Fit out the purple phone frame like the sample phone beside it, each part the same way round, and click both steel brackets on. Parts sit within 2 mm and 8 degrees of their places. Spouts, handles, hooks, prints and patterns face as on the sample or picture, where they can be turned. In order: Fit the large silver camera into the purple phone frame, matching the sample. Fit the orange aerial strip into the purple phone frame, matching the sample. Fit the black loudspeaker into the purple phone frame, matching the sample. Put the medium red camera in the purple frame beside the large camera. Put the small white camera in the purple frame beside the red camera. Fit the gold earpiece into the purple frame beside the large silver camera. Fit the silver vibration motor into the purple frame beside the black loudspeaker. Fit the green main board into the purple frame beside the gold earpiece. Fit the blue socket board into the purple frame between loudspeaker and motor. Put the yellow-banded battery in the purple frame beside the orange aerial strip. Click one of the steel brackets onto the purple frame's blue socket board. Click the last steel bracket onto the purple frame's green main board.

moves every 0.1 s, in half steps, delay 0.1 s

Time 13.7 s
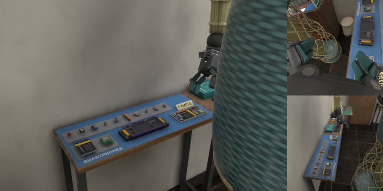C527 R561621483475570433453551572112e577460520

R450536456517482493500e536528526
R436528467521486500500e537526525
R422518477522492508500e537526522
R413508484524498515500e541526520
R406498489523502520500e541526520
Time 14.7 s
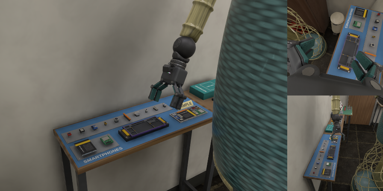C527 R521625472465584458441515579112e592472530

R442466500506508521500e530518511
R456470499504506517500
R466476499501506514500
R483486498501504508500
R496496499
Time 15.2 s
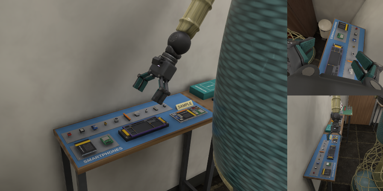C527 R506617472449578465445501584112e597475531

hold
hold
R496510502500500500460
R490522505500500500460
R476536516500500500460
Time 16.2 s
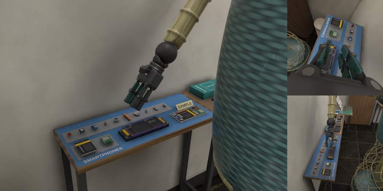C527 R491632481448578465445500583032e585493536

R432550544
R439544539
R454538529500502500500
R469530520
R484518510
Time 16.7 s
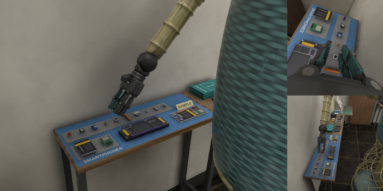C527 R476644491448578465445501583032e577504537

R495512503
R498508499
hold
hold
hold
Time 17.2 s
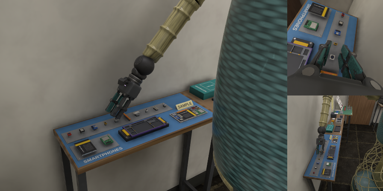C527 R474647492448578465445501584032e575508537

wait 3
R501504498500500500493
R503508500
R503512500
R503514500
R501512498
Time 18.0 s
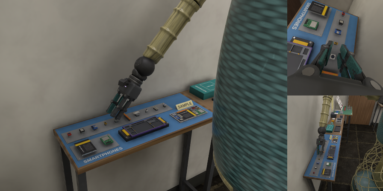C527 R474649492448578465445501584025e575509537

R501508498
R501504498
R500502500
R498500499500500500488
hold
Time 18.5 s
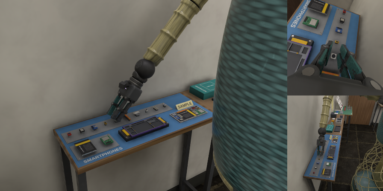C527 R475651493448578465445501584025e575511537

hold
R500500500
hold
R500500500500500500495
hold
hold
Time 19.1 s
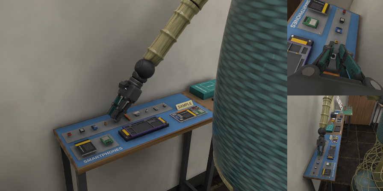C527 R474651492448578465445501584016e575512537

R501494498
R501486498
R500476500
R503470500
R515468498
R534470498
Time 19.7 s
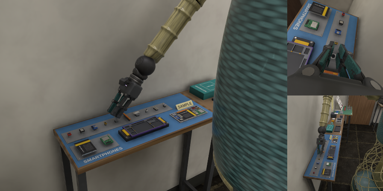C527 R475647493448578465445501584016e576507537

R562478502
R584488502
R598496501
R602504502
R599510502
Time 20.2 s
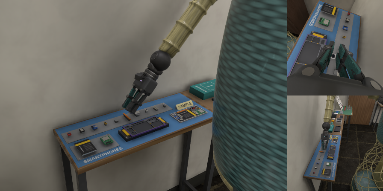C527 R496642493447578465446500584016e598502539

R592516501
R568518501
R545518500
R521516500
R506512500
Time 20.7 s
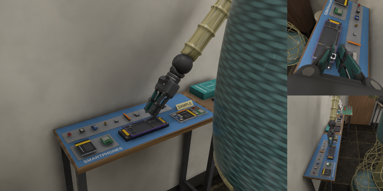C527 R514645493447577465445501584016e612504540

R500506500
hold
hold
R498500499
hold
hold
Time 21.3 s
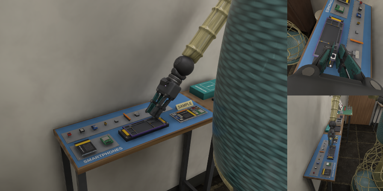C527 R515647493448578465445501584016e613506540

hold
R500500500
R500502500
R500506497
R500506497
R500506500
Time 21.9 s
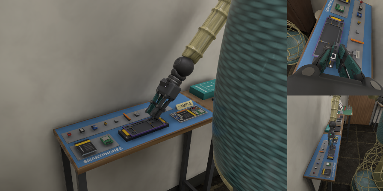C527 R515648493448578465445501584016e613507540

R500504500
R498504499
hold
hold
hold
hold
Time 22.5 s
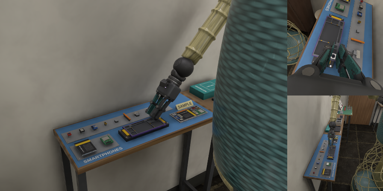C527 R515649494448578465445501584016e613507540

hold
hold
R500502497500500500510
R500502497500500500505
hold
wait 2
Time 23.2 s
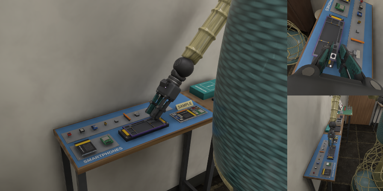C527 R515649494448578465445501584021e613507540

hold
R498500499
R498494499
R498486499
R500478497
R490474499500500500540
R473476503500500500540
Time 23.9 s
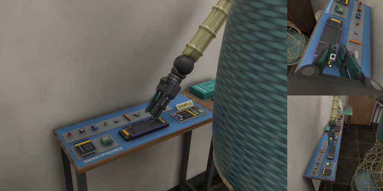C527 R515645493448578465445501584021e613505540

R447484509500500500540
R422496514500500500530
R408506517
R402512518
R415516515
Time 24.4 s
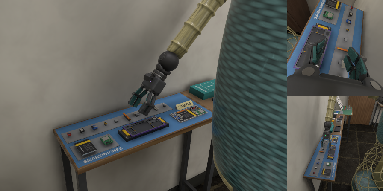C527 R497644497448578465445501584070e599503540

R440518511502502501500
R466516505
R486512501
R497510500
hold
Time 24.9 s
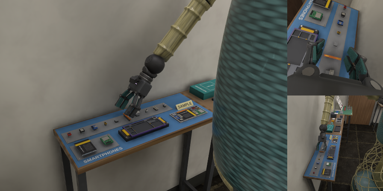C527 R485648499447578466446501584070e587508539

hold
hold
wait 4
R500504500
R500508500
R500510500
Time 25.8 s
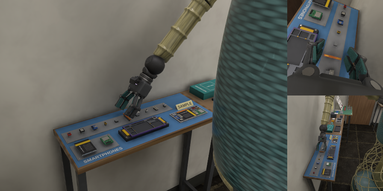C527 R485649499447578466446500584070e587509539

R498510499498500499500
R498508499
R498504499
R500502500
hold
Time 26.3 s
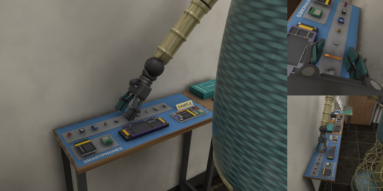C527 R485651499448578465446501584070e586511539

R501500498500500500486
hold
hold
R498500499
hold
R500500500500500500495
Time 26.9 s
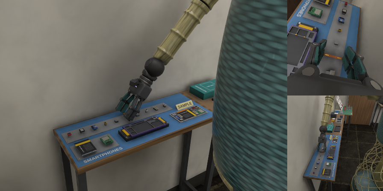C527 R485652499448578465446501584059e586511539

R500500500
hold
hold
R498494499
R498486499
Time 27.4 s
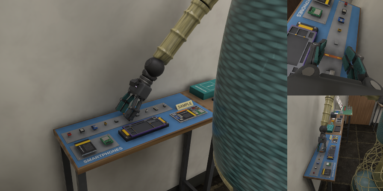C527 R485652499448578465446501584059e586511540

R501476498
R501470498500502500500
R501470496500506500500
R502474494500512500500
R505482494500520503500
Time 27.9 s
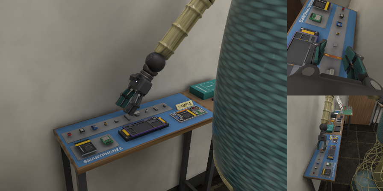C527 R485645499446578467449501586059e587506539

R507488492499528504500
R509494489496532507500
R511496491496536510500e557544510
R511498491498536511500e563554510
R511500488497536513500e564564509
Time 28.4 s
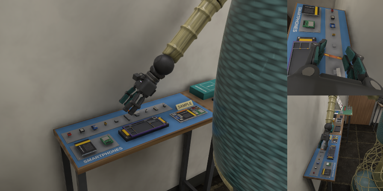C527 R488643497434573485479501598059e600512541

R512500489498536511500e560572505
R512498489499536513500e551568502
R513500488501536511500
R511500488501536508500
R509498487500536506500
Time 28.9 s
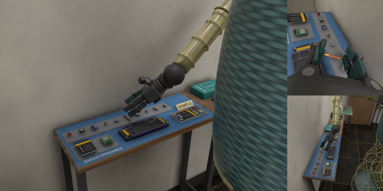C527 R491643494426567506509501600059e610526542

R509500487499536502500
R509502487500534497500
R508502488500534494500
R508500488497536492500
R508500488495536490500
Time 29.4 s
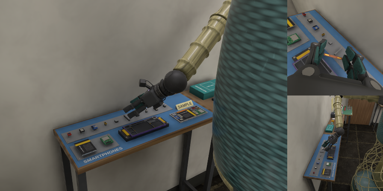C527 R494643491433568530541501591059e605534541

R508502488495536490500
R508500488494536489500
R506502490492536491500
R506504490494536492500
R509508489495534493500
